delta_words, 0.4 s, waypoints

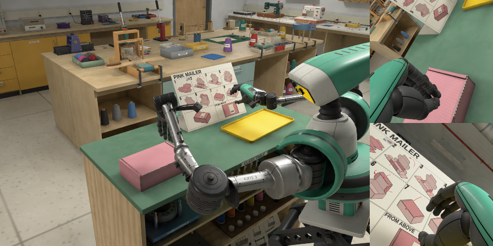R 262 595 1576, -49 62 61, -41 -78 47, 36, tips 15 22 124, 21 72 125, 4 72 125, -13 73 122, -27 75 109. L -43 555 1044, 0 100 6, -2 6 -100, 0, tips 15 -41 124, 22 -51 126, 4 -50 125, -12 -51 122, -27 -53 109. Base. Camera 734, 0 43 90, 100 0 0

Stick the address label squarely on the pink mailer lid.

R right 0 close 1t500500500i500500500m500500500r500500500l499500500 L right 0t501497499i499503499m500501499r500500500l500500500 B478400494
